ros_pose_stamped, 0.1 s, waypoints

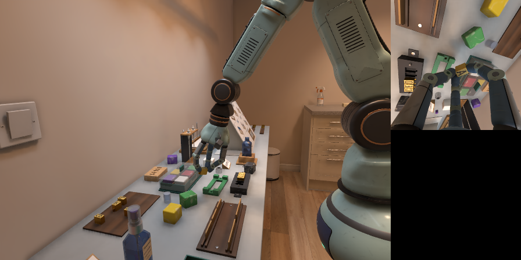R 401 -8 101, 26 0 -97, 96 -13 25, 16, tips 0 -9 148, 27 16 147, -8 3 148. Base. Camera 179 640 369, 37 -91 -20, -93 -36 -4
pose: {position: {x: 0.4009, y: -0.0075, z: 0.1011}, orientation: {x: 0.747, y: 0.652, z: 0.098, w: 0.084}}
gripper: {position: 0.0163}
thumb: {thumb_x: 0.0000, thumb_y: -0.0086, thumb_z: 0.1479}
index: {index_x: 0.0267, index_y: 0.0160, index_z: 0.1469}
middle: {middle_x: -0.0080, middle_y: 0.0035, middle_z: 0.1479}
base: {forward: 0.0000, left: 0.0000, turn_left: 0.000}

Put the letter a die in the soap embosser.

pose: {position: {x: 0.3487, y: -0.0437, z: 0.1013}, orientation: {x: 0.888, y: 0.456, z: 0.052, w: 0.029}}
gripper: {position: 0.0016}
thumb: {thumb_x: 0.0000, thumb_y: -0.0061, thumb_z: 0.1465}
index: {index_x: 0.0181, index_y: 0.0105, index_z: 0.1438}
middle: {middle_x: -0.0043, middle_y: 0.0035, middle_z: 0.1469}
base: {forward: -0.0008, left: 0.0004, turn_left: 0.000}
